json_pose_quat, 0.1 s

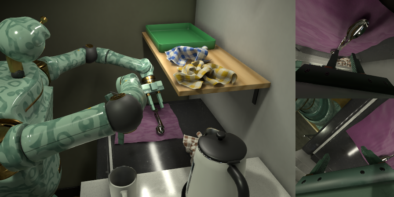R 424 21 92, -9 6 -99, 47 88 1, 98. L 604 235 58, 16 -65 -74, 98 22 1, 37. Base. Camera 348 -768 679, 18 86 -48, 98 -21 -1
{"right": {"position": [0.424, 0.021, 0.092], "rotation": [0.051, -0.243, -0.968, -0.016], "gripper": 0.098}, "left": {"position": [0.604, 0.235, 0.058], "rotation": [0.284, 0.585, 0.727, -0.220], "gripper": 0.037}, "base": [0.000, 0.000, 0.000]}

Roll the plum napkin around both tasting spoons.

{"right": {"position": [0.431, 0.032, 0.084], "rotation": [0.064, -0.302, -0.951, -0.027], "gripper": 0.093}, "left": {"position": [0.606, 0.239, 0.058], "rotation": [0.279, 0.581, 0.735, -0.212]}}
